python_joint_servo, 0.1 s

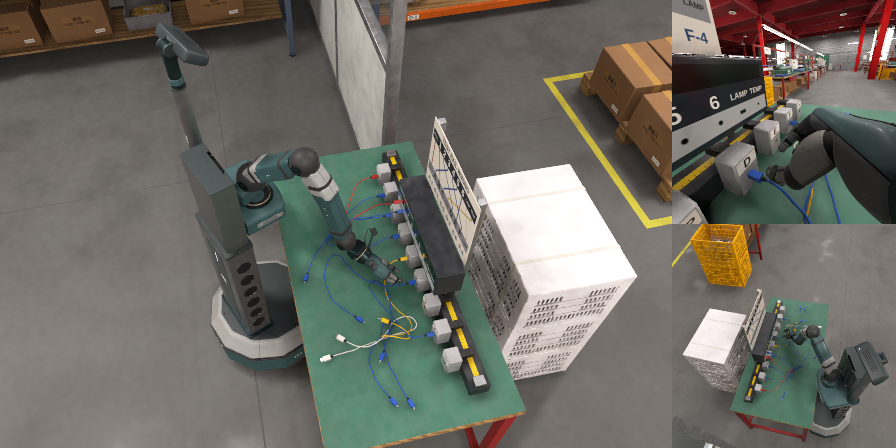R joints 68 42 117 -43 54, 327 -559 104, 66 -33 -68, -31 -94 15, 14, tips 16 26 124, 16 67 125, 6 43 74. Torso joints 628. Base. Camera -460 -1354 1874, 33 51 -80, 82 -57 -2
arm.servo_j([1.184, 0.739, 2.049, -0.750, 0.936])
arm.gripper.move(0.014)
arm.move_thumb(0.016, 0.026, 0.124)
arm.move_index(0.016, 0.067, 0.125)
arm.move_middle(0.006, 0.043, 0.074)
torso.move(0.628)
base.move(0.000, 0.000, 0.000)

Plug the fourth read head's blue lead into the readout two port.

arm.servo_j([1.201, 0.725, 2.073, -0.753, 0.950])
arm.gripper.move(0.015)
arm.move_thumb(0.016, 0.024, 0.124)
arm.move_index(0.016, 0.069, 0.125)
